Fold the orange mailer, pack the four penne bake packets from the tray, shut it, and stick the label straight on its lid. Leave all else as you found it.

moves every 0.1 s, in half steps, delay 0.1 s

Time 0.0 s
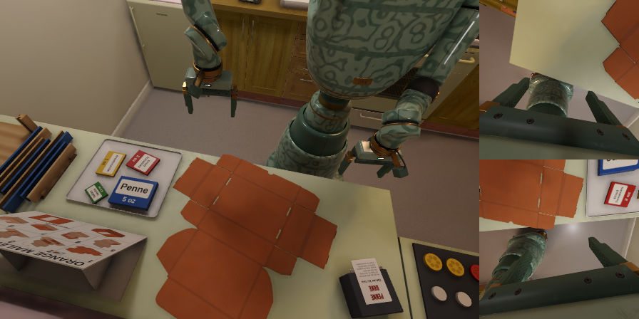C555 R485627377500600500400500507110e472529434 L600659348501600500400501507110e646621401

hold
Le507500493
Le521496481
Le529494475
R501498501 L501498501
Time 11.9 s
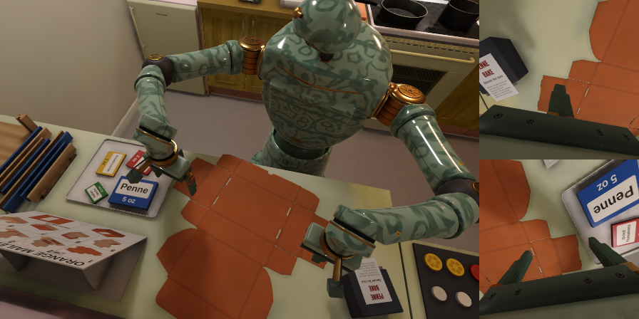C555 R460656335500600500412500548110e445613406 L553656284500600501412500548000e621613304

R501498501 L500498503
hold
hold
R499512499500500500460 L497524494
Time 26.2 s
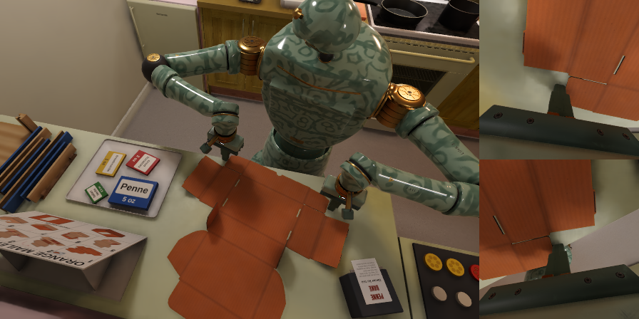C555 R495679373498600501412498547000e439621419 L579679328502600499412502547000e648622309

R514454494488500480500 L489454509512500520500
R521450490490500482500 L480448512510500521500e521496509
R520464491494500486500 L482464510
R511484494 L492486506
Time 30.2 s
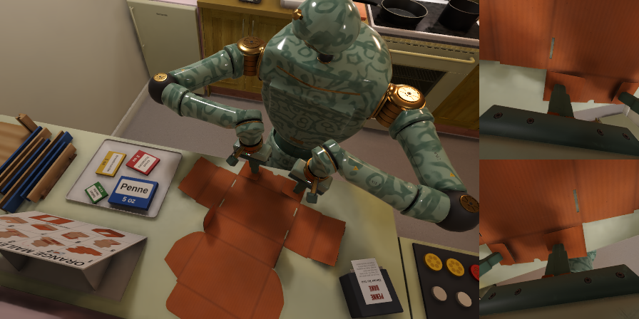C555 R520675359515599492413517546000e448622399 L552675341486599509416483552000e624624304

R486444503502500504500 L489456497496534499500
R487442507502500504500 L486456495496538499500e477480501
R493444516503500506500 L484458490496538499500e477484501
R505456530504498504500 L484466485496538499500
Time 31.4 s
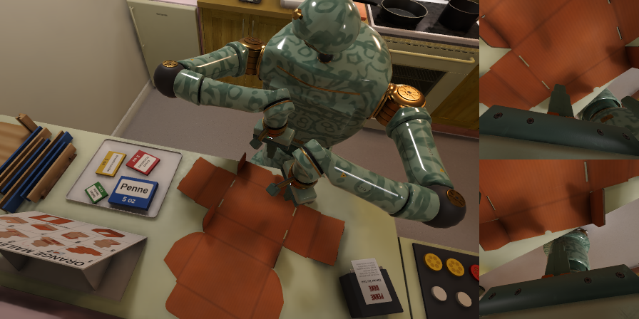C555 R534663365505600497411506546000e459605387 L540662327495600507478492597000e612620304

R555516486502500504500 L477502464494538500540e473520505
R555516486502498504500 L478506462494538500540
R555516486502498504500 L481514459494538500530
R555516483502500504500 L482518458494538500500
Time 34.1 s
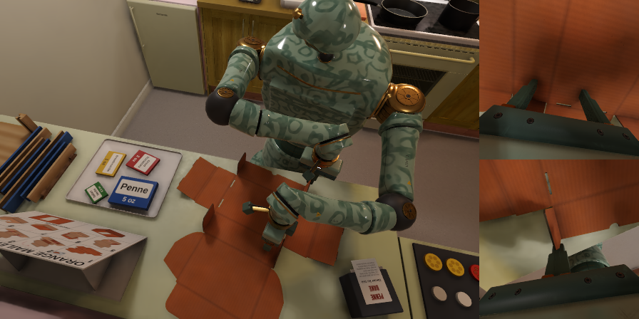C555 R564671347499600498410500544000e494609365 L531678306500600499545501589082e601641309

R485476478479492510500
R484478473478492509500
R484482471478492509500
R481486468478492509500
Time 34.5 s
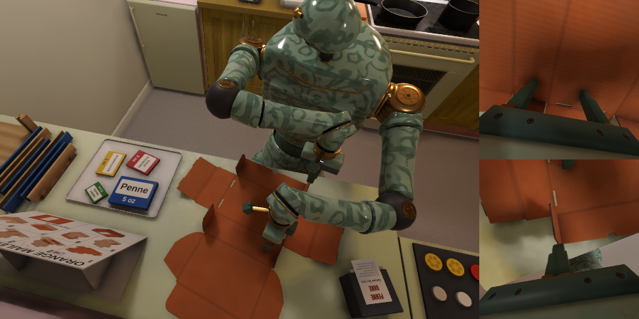C555 R562665344493598482407501537000e494603367 L531678306500600499545501589082e601641309

R479490467476492510500
R478494465478492509500
R478496462478492509500
R478500462478490509500
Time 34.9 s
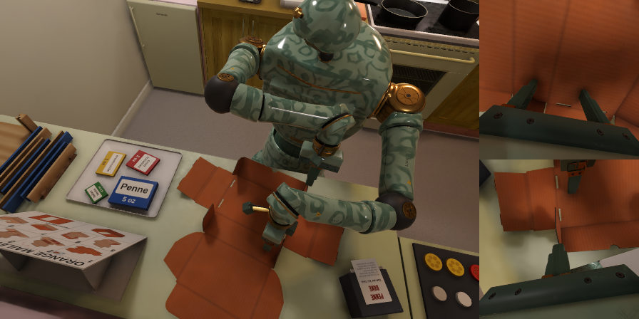C555 R560662339490594468405501532000e493600367 L531678306500600499545501589082e601641309

R479502464479490508500e489514500
R479504467479492508500e486516500
R482502469478492506500
R481504468478492506500
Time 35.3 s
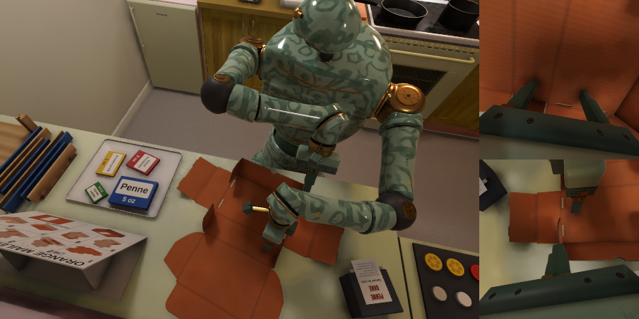C555 R556660332488586451403500525000e490602368 L531678306500600499545501589082e601641309

R481508468480492506500
R482514469487494505500
R485520472492498503500
R490520482
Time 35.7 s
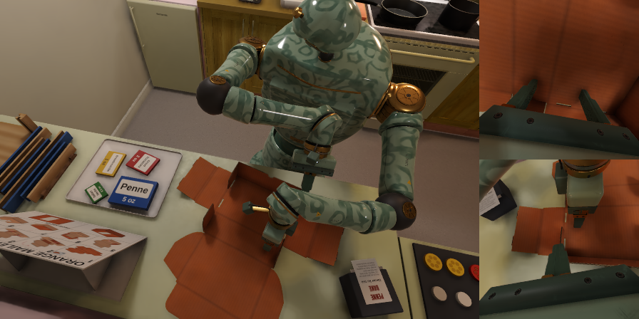C555 R553660327488579440402501520000e488604368 L531678306500600499545501589082e601641309

R494518492501500501500
R497518497
hold
L500518500
R497516497 L493498485
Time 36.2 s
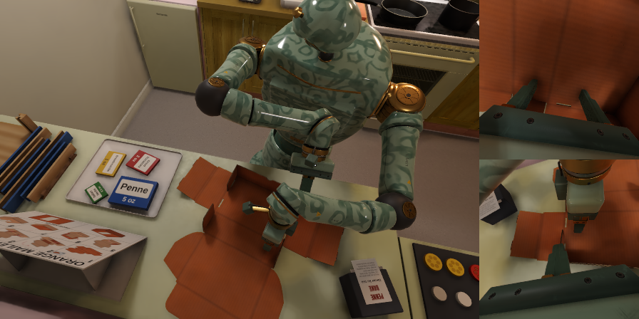C555 R552660325487578438402500520000e488604368 L531678306500600499545501589082e601641309

L482478466500500500500
L469474440490500504500
L467482430482498510500
L490494444486498509500
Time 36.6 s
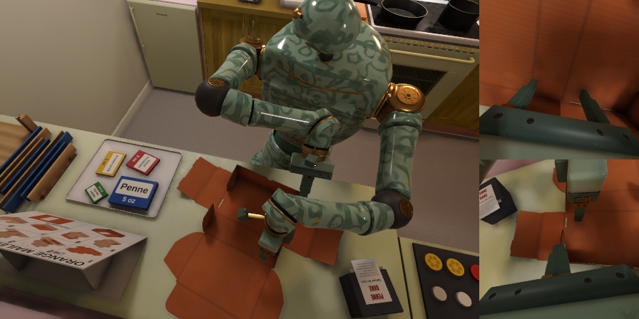C555 R552660325488578439402500520000e488604368 L526674296497600494545507589082e597638310

L520500464
L542500479e539510491
L549500489e545510490
L540502505
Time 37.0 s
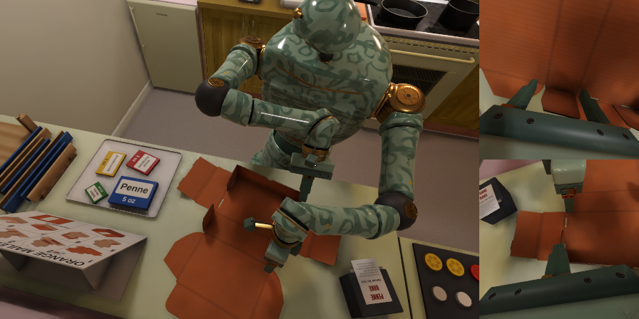C555 R552660325488578439402500520000e488604368 L531674290495599491544510589082e601639309

L523498519
L510490521501500499500
L505478518503500497500
L505474521506502497500
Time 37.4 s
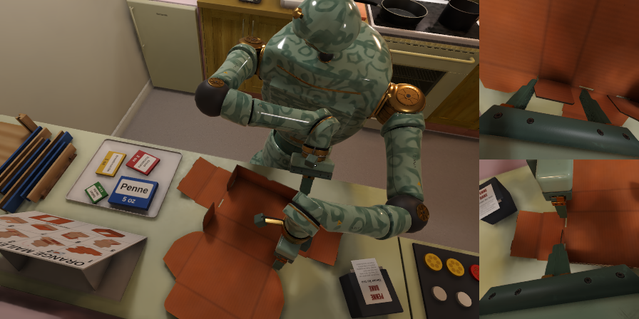C555 R552660325488578439402500520000e488604368 L536671293495599490544511589084e607638307

L508474524506502497500
L511476527507500496500
L511480532
L511484535508502497500
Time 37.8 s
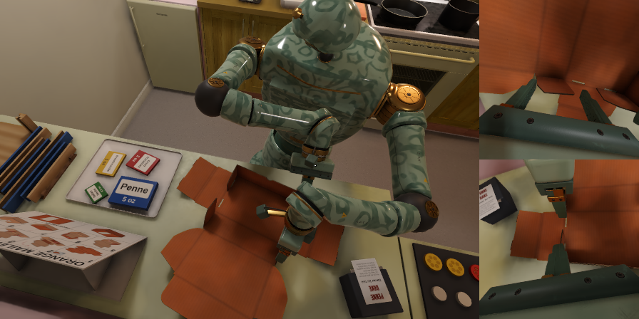C555 R552660325488578439402500520000e488604368 L537665297496600491544509589085e608632306

L514488535510502496478
L516490538
L517494543510500496500
L516498538510500496500
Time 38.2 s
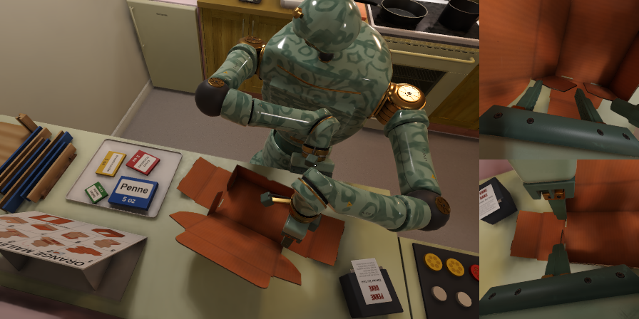C555 R552660325488578439402500520000e488604368 L540661303497600493544507589064e610628305

L515500534
L515504534507502496500e507500498
L516508535507500496500
L518516536507500496500
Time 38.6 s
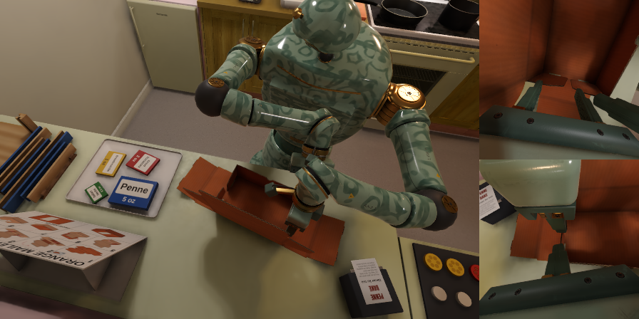C555 R552660325488578439402500520000e488604368 L543661311499600498544503590063e613627304

L516518535506500497485
L510520524
L506520511
L503520508
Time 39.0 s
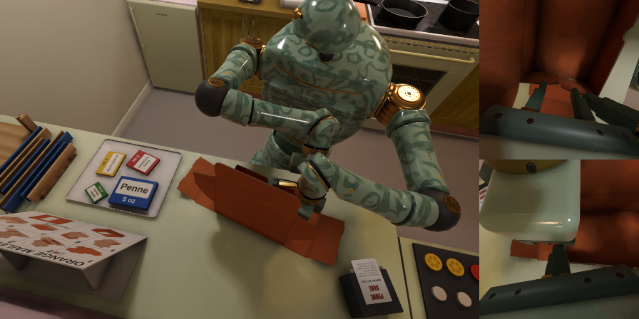C555 R552660325488578439402500520000e488604368 L545663315499600498544502590047e615627304

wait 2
R496492510507502498500
R488472524513504495500
R454466536515506493500
R422478541520506491500e416492544
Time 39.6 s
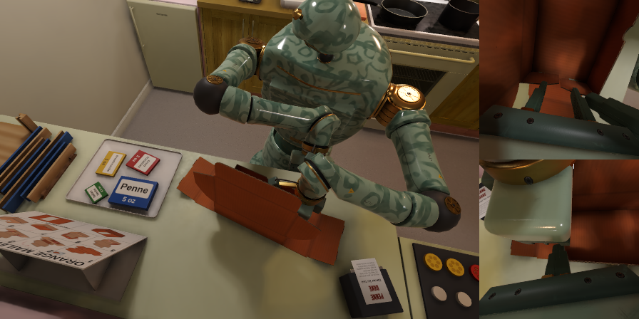C555 R551658327488581442402501521000e486602369 L545663315499600499544501590047e615627304

R416492536518506493500e415508546
R433500527514506494500
R443500523511504494500
R442500520510504496500 L503520506503500497508
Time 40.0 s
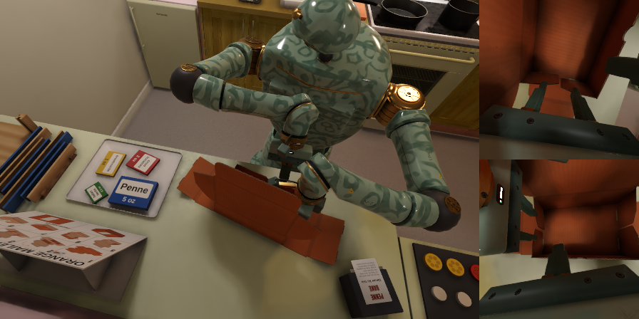C555 R536655334490587452403503526000e470601378 L545663315499600499544501590047e615627304

R442502520511504497500
R444502521511504497500
R442502520511504494500
R442500520510504496500
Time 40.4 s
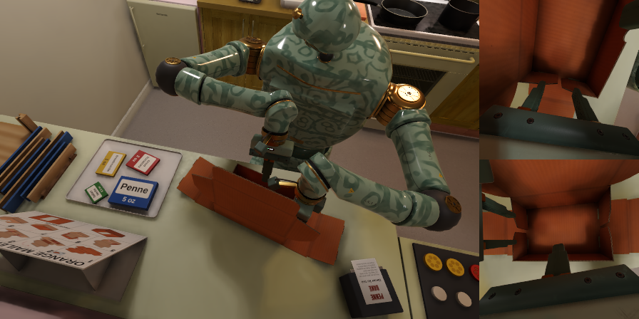C555 R524655339492591459404504528000e460603387 L545662315500600500544501590053e615626304

R444500518510504496500
R444500518510504496500
R442500520510504496500
R442500520511504497500e470514546
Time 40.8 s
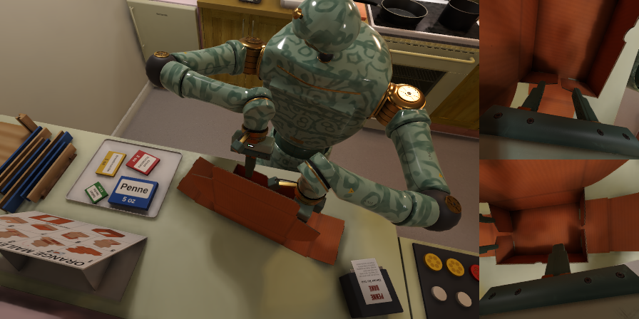C555 R510655343495594467405506532000e449606400 L545662315500600500544500590053e615626304

R444504518511504497500
R445508517510504496500
R444508515510504496500
R444508515510504496500
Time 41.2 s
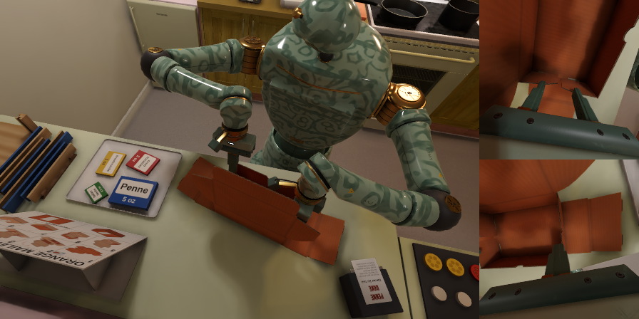C555 R499656347497596473406506534000e444609407 L545662315500600500544500590053e615626304

R444510515510504496500
R444514515510504496500
R444514515510504496500
R444514515510504496500
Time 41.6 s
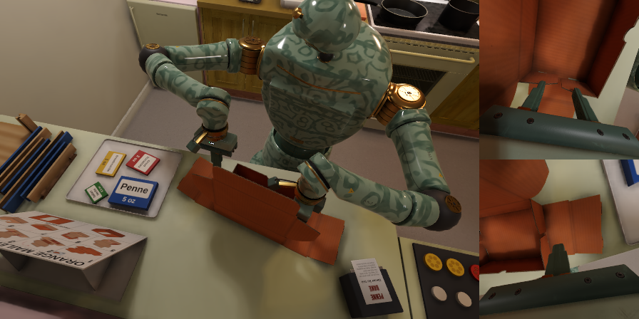C555 R487658350500598480408507537000e440611417 L545662315500600500544500590053e615626304

R444514515510504496500
R444514515511504497500
R444514515511504497500
R442516514510504496500
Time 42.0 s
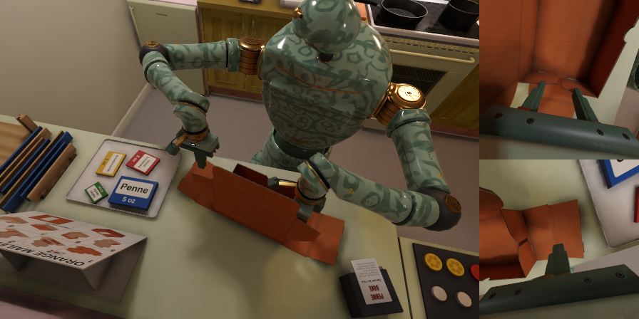C555 R475661354502599487409507541000e438614424 L545662315500600500544500590053e615626304

R435536516511504494500
R435556516513504495500
R459564511
R487556502503502500500
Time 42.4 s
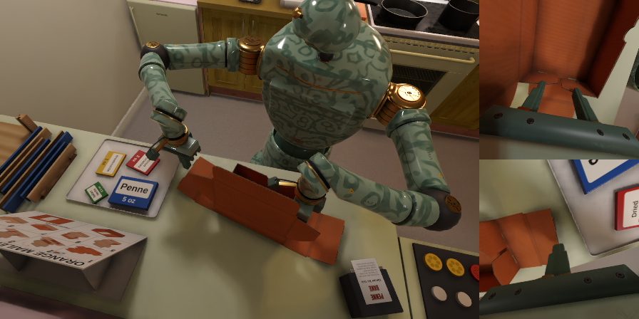C555 R462669357506600496410507544000e437618429 L545662315500600500544500590053e615626304

R501532499
hold
R501500499
R501500499
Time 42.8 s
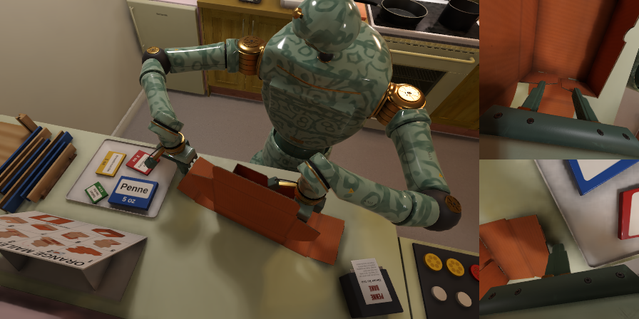C555 R461676357506600497411507545000e437621429 L545662315500600500544500590053e615626304

hold
hold
hold
R501500501
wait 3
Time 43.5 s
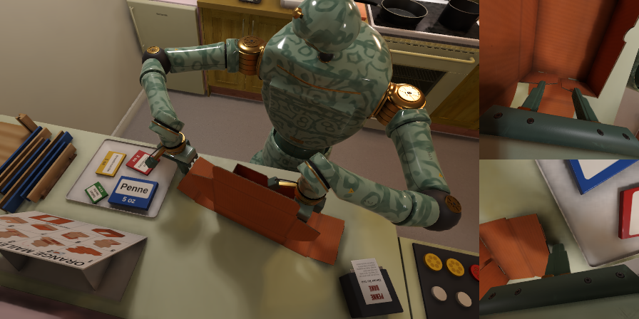C555 R461676358506600497411507544000e437621430 L545662315500600500544500590053e615626304

R513500493496500490500
R525498485490500479500
R529480484487500476500
R535460484488500478500 L502524504
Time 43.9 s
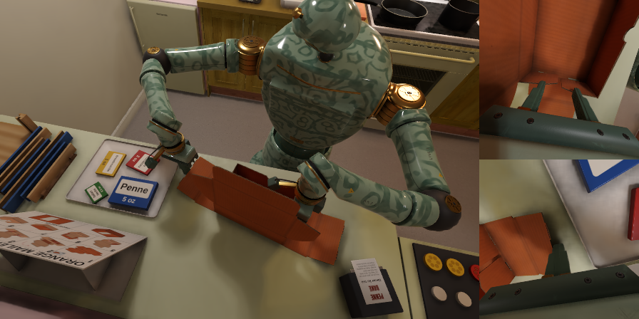C555 R463676356515599493412517544000e437622431 L545662315500600500544500590053e615626304

R548452476494500486500
R556454473497500494517
R555460472
R550470473500500500534
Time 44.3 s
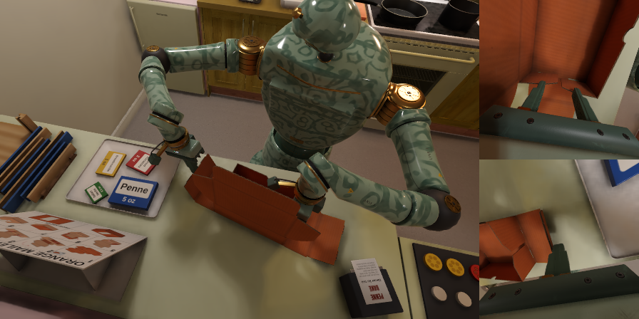C555 R472666352523597488413526543000e437620429 L545662315500600500544500590053e614626304

R548472476504500504500
R543472478506500508540
R542476479506500511540
R542482479504500510540
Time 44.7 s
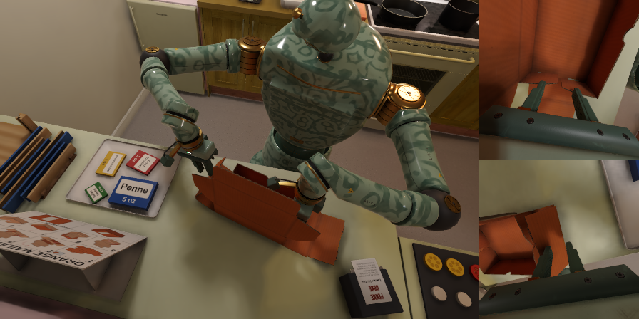C555 R483660347518598491412520544040e440614417 L545662315500600500544500590053e614626304

R543496478501500501528
R542510476497500494516
R539522479496500490500
R534528482494500489500
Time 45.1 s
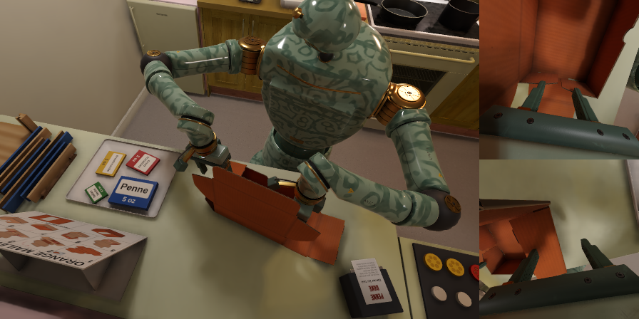C555 R490660343519598490413521544083e442613411 L545662315500600500544500590053e614626304

R522526488
R513518493498498496481
R517508491
R527502487500500500472
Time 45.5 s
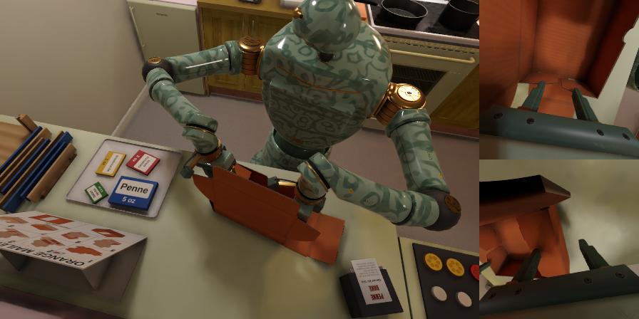C555 R495664340524596488414527543064e443618408 L545662315500600500544500590053e614626304

R528500485501500501500
R520500488500500503500
R507502490497500511500
R500506489492502520500
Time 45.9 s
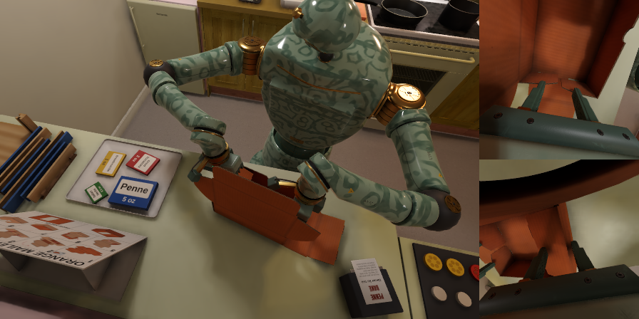C555 R499664338522597488413525543047e445617405 L545662315500600500544500590053e614626304

R496510490491502524500
R493512490489504523500
R494514489489504523500
R496514490489502523500
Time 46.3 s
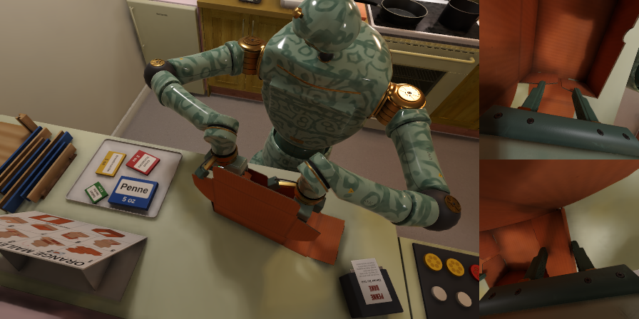C555 R499665336506598480411514543047e447615402 L545662315500600500544500590053e614626304

R494514489486502523500
R494514489485502522500
R494514489485502522500
R493514487485502522494
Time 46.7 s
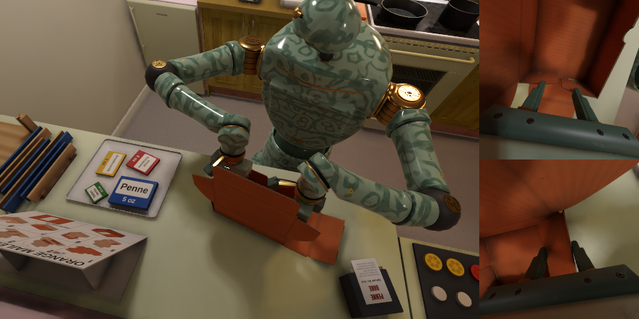C555 R498668334488594469410503544047e449614399 L545662315500600500544500590053e614626304

R491510489483502517500
R490506490482502513500
R490502490479502510500
R488504489478500512488
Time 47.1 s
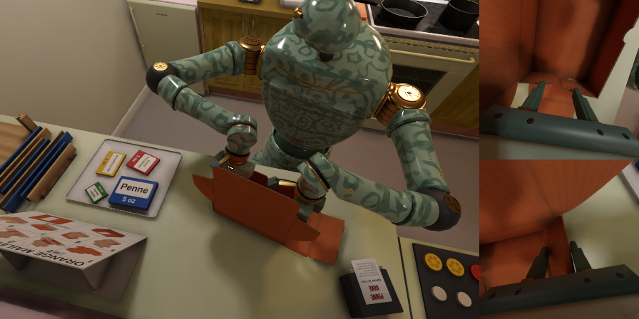C555 R496669332480589459410500544041e449614398 L545662315500600500544500590053e614626304

R483510492479500516500
R480516492479502519487
R477518498488504516500
R476520505499506513490
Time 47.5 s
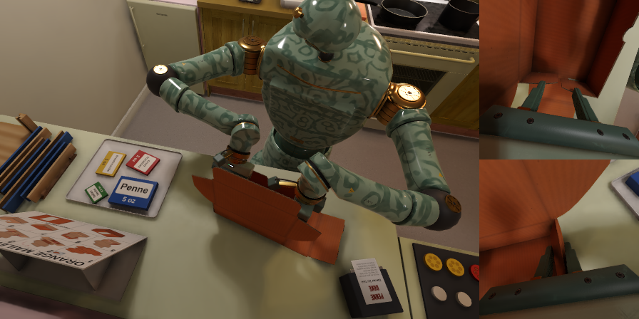C555 R494669331471578445410498544021e448617399 L545662315500600500544500590053e614626304

R477522503503506508493
R483522500503504506500
R486522500
R487522502
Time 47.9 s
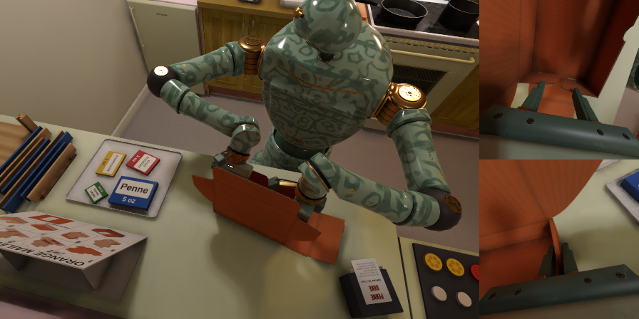C555 R492671331468577445411495546014e448618399 L546662315500600500544500590053e615626304

R487528502
R489534503
R489538503
R489544503
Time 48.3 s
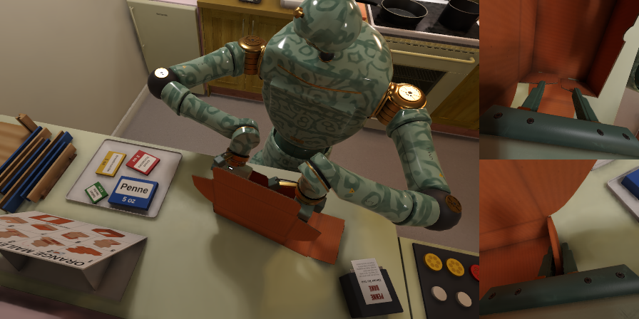C555 R492674331467577446412495546013e448620399 L546662315500600500544500590053e614626304

R490544502
R489544500
hold
R489540500499500504507
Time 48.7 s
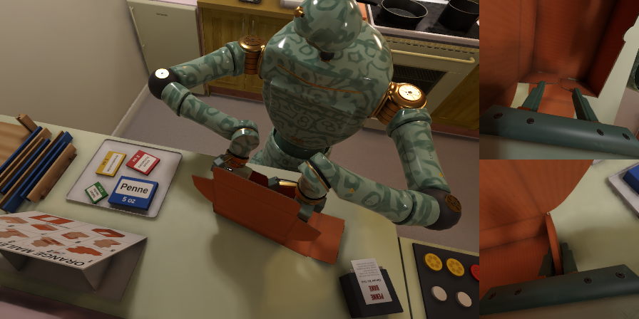C555 R492675332468579448412494546013e448620399 L546662315500600500544500590053e614626304

R487540499
hold
R487538496492500506500
hold
hold
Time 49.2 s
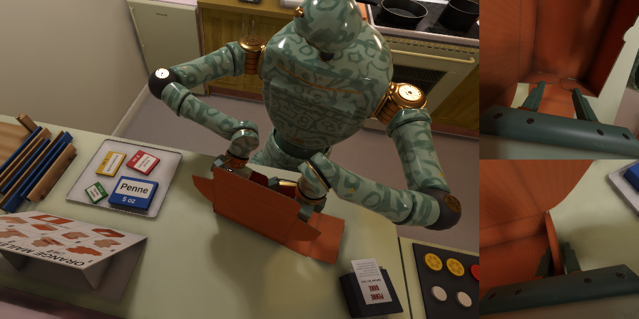C555 R492675332468580450412493546020e449620398 L546662315500600500544500590053e614626304

R491528492 L500514503501492499500
R493520490490498504500 L500502503501482499500
L504488501501472499500
R493520490492498506500 L508474497500466500500
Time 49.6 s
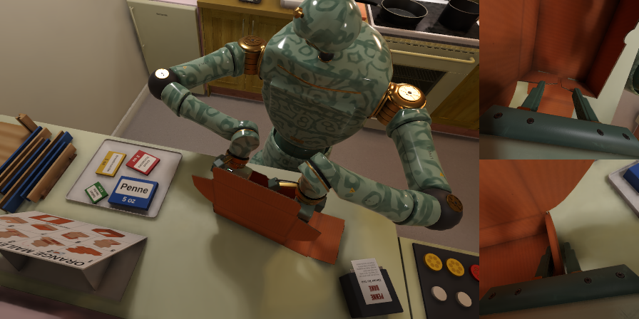C555 R492675332468580450411493546020e448620398 L546662315500600500539500592055e615625304

R491522492 L515474490501462501500e521474498
L519488485503460500460e527486498
L525500482503460500460
L527504484503460500462
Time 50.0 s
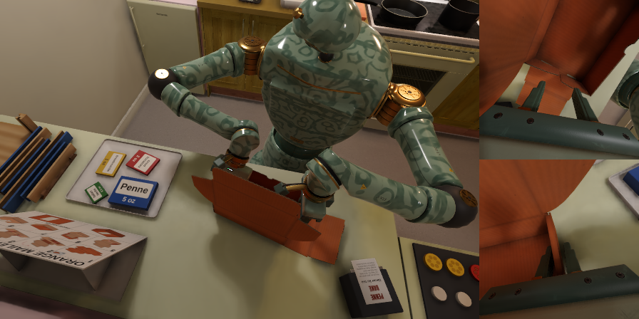C555 R492675332467579448411493545020e448620398 L550657314499600501509499600022e621620304

L532508484503460500500
L536510479503462500500
L538512478503462500500
L538512478501460499500
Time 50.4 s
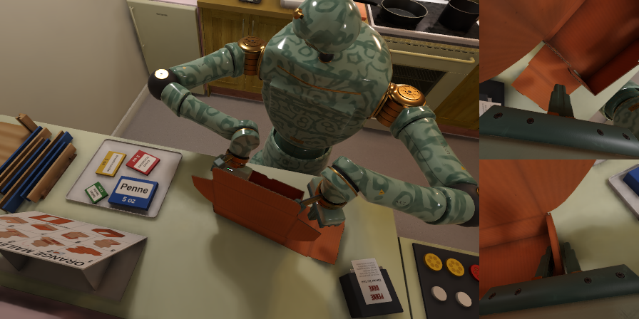C555 R492674332467579448411493545020e448620398 L557658311498600503481497598000e630619304

L536512479501460499500
L536512479503462500500
L538512478503462500500
L538512478503462500500
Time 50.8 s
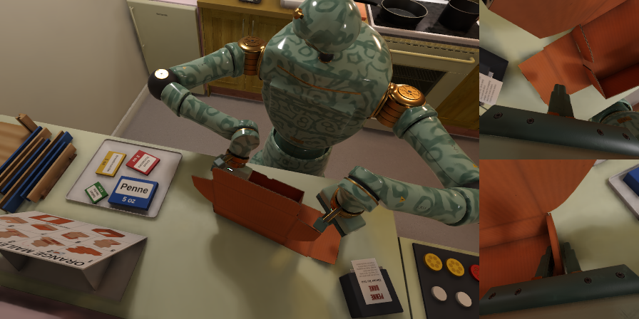C555 R492674332467579448411493545020e448620398 L566660307497600503454496589000e639618306

L538512478501462499500
L536512479501460499500
L536512479503460500500e541508515
L536512479501462501500e539510515
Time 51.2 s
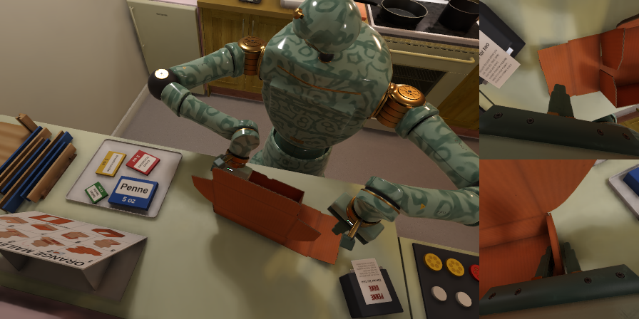C555 R492674332468579448411493545020e448620398 L574662303496600503431495572000e648619309

L532512481503462500500
L527516484503462500500
L525530482501468499500
L525548485500476500500
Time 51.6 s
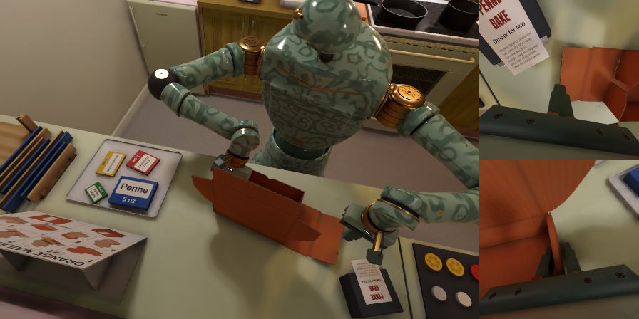C555 R492674332468579448411493545020e448620398 L580664300494600503415493553000e653619311

L514556491500488500500
L500552497
L494534500
hold
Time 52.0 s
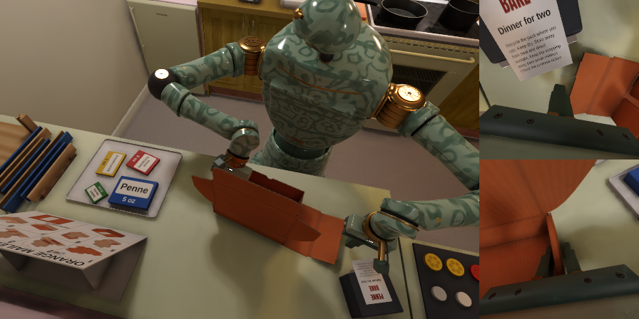C555 R492674332468579448411493545020e448620398 L583674298494600503410493543000e657624313

L499504499
hold
L496502499501500501500
L482502505507500510500
